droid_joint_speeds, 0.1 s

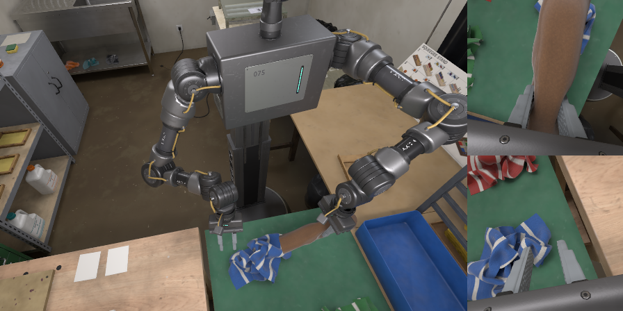R joints 3 32 -40 127 29 -93 33, 428 -270 990, 47 -12 -88, -24 -97 0, 34. L joints 90 13 -111 98 -58 -2 86, 492 45 1056, 1 -20 -98, -100 -3 0, 31. Torso joints 943. Base. Camera 737 -310 1864, -61 16 -77, 29 95 -4

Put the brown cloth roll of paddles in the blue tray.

[0.03, 0.02, -0.04, 0.00, -0.04, -0.02, 0.08, 0.69, -0.03, 0.33, 0.05, 0.08, -0.04, -0.14, 0.39, 0.77, 0.000, 0.000, 0.000, 0.00]
